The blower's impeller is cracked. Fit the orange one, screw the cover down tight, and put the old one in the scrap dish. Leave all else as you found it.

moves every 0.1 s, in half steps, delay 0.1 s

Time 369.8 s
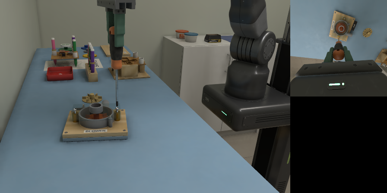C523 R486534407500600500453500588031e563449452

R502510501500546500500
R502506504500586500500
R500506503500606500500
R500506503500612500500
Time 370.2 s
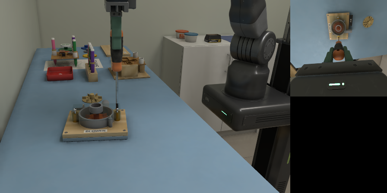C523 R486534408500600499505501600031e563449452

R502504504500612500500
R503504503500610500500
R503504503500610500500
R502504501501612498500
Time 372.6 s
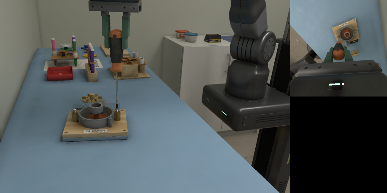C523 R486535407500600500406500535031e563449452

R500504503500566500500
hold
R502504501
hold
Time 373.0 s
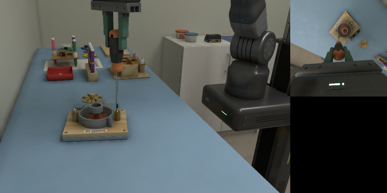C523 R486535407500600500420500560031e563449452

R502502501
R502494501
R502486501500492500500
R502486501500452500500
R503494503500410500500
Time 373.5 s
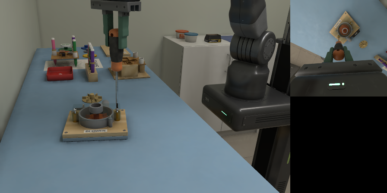C523 R486533407500600500416500554031e563449452

R503498503500392500500
R503498503500388500500
R503498503500388500500
R503498503500388500500
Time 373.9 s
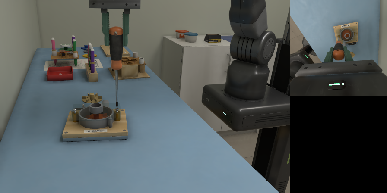C523 R487533407500600501403500476031e564449452

R503498503500388500500
R503498503500388500500
R503496503500388500500
R502496504500388500500
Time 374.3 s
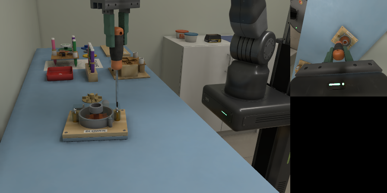C523 R487533407500600501454501411031e564449452

R502498504500388500500
R500498503500386500500
R500498503500386500500
R500498503500388500500
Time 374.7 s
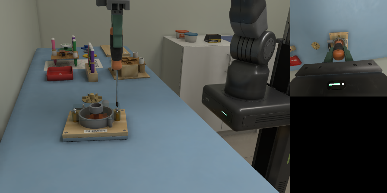C523 R487533408500600500537501407031e564449452

R503498503500388500500
R503498503500388500500
R500498503500388500500
R500498503500388500500
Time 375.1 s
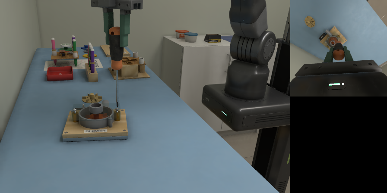C523 R487533408500600500594500467031e564449452

R502498501500386500500
R502496501500386500500
R502496501500388500500
R500500503499396502500
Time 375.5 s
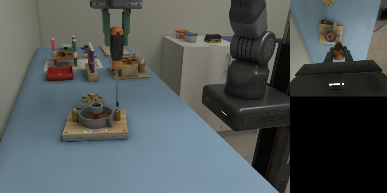C523 R486533408500600500581500559031e564449452

R502508501499434502500
R502514501500484500500
R502510501500544500500
R502504504500590500500
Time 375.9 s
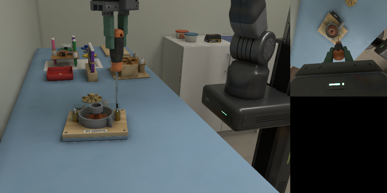C523 R486535408500600499572501570031e563449452

R503504503500610500500
R503504503500614500500
R503504503500616500500
R503504503500616500500
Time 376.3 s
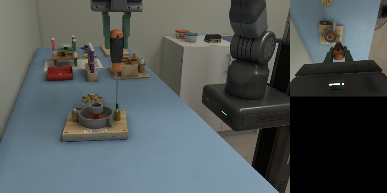C523 R487535408499600500600501504031e564449452

R502504501500614500500
R502504501500614500500
R502504501500616500500
R502504501500616500500
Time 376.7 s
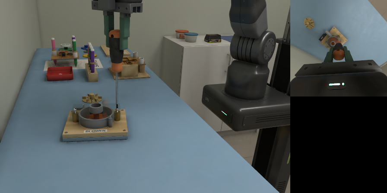C523 R487535408499600500569501427031e564449452

R502504501500614500500
R502504501500614500500
R502504501500614500500
R502504501500614500500
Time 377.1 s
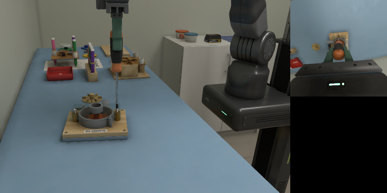C523 R487535408500600500490500400031e564449452

R502504501500616500500
R502504501500616500500
R500504503500614500500
R499504502500614500500
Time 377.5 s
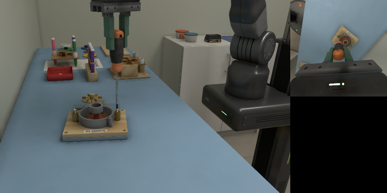C523 R487535407500600500418500442031e563449452

R499504502500616500500
R500504503500616500500
R500504503500614500500
R500504503500606500500
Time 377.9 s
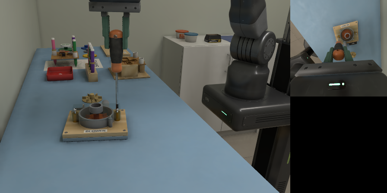C523 R486535407500600500403501524031e563449452

R502504501500568500500
hold
R502504501500506500500
hold
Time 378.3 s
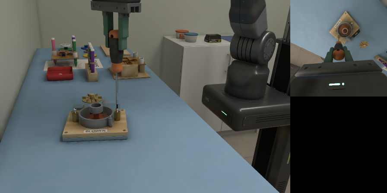C523 R486535407500600500420501560031e563449452

hold
R502494501
R502486501500492500500
R503486503500452500500
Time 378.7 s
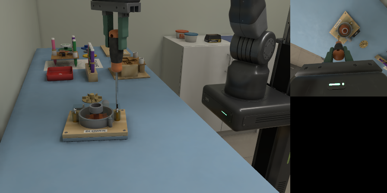C523 R486533407501600500416501554031e563449452

R503494503500410500500
R503498503500392500500
R503498503500388500500
R503498503500388500500
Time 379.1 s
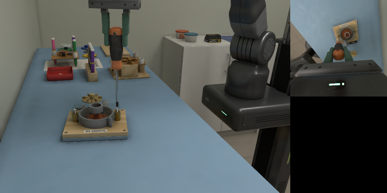C523 R487533407501600500403501476031e563449452

R503498503500388500500
R503498503500388500500
R503498503500388500500
R503498503500388500500
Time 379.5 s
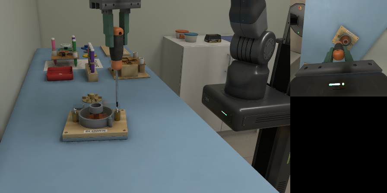C523 R487533407500600501445501417031e564449452

R503498503500388500500
R500496503500386500500
R500496503500386500500
R502498504500388500500
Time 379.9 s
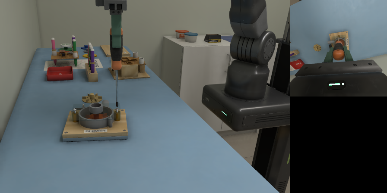C523 R487533408500600501537501407031e564449452

R502498504500388500500
R500498503500388500500
R500498503500388500500
R502498501500386500500
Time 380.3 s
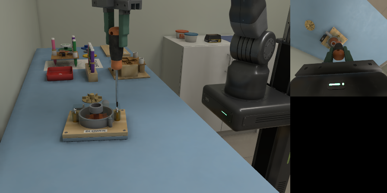C523 R487533408500600500590500457031e564449452

R502498501500386500500
R502498501500388500500
R500498503500388500500
R500498503500388500500
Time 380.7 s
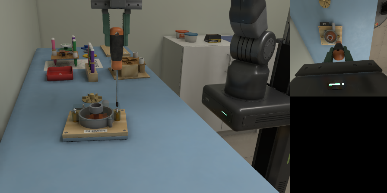C523 R486533408500600500587500550031e564449452

R502498501498396499500
R502506501498434499500
R502514501499484502500
R503512503499544502500
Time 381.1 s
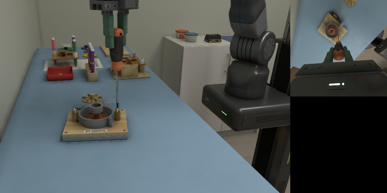C523 R486535408500600499562501578031e563449452

R503504503500590500500
R503504503500610500500
R503504503500614500500
R503504503500614500500
